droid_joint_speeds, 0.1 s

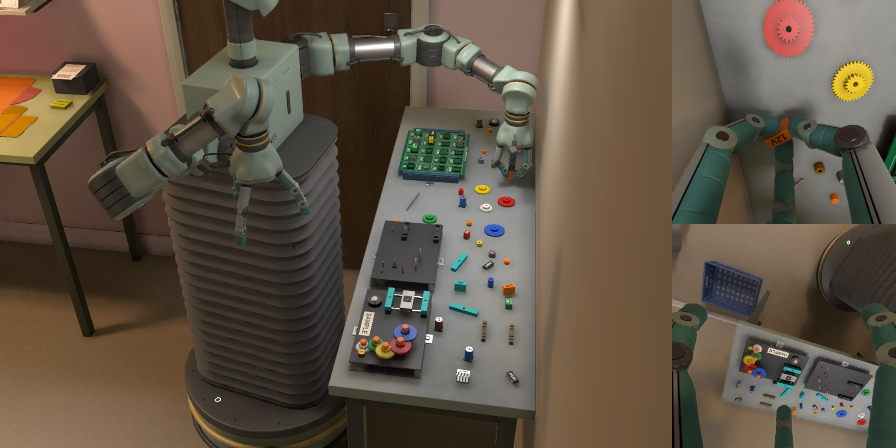R joints 171 77 -132 113 -135 165 53, 285 -444 321, 0 0 -100, 0 100 0, 142, tips 0 -82 147, 71 41 147, -71 41 147. L joints 92 34 -101 62 -113 97 -143, 621 287 40, 0 0 -100, -78 -62 0, 10, tips 0 13 146, 12 -6 147, -12 -6 147. Torso joints 342. Base. Camera 905 -1489 1164, -33 74 -59, 92 38 -4

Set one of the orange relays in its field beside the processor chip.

[0.00, 0.00, 0.00, 0.00, 0.00, 0.00, 0.00, 0.00, 0.000, 0.000, 0.000, 0.000, 0.000, 0.000, 0.000, 0.000, 0.000, 0.00, 0.01, 0.00, 0.01, 0.00, 0.00, 0.00, 1.00, 0.000, 0.000, 0.000, 0.000, 0.000, 0.000, 0.000, 0.000, 0.000, 0.000, 0.000, 0.000, 0.00]
